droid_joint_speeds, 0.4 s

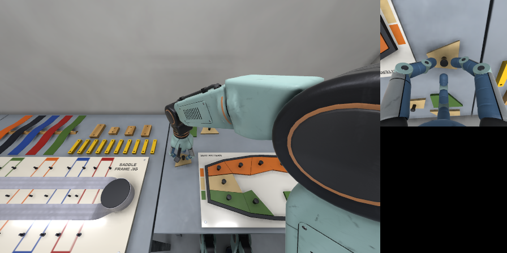R joints -33 13 104 -8 53 -15, 380 242 54, 1 0 -100, 61 79 0, 31, tips 0 -24 147, 21 12 147, -20 12 147. Torso joints 131. Base. Head 0 46. Camera 68 210 562, 69 0 -72, 0 -100 0

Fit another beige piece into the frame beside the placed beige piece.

[0.00, 0.01, -0.01, 0.00, 0.00, 0.00, 0.78, 0.000, 0.000, 0.000, 0.000, 0.000, 0.000, 0.000, 0.000, 0.000, 0.000, 0.000, 0.000, 0.000, 0.00, 0.00]
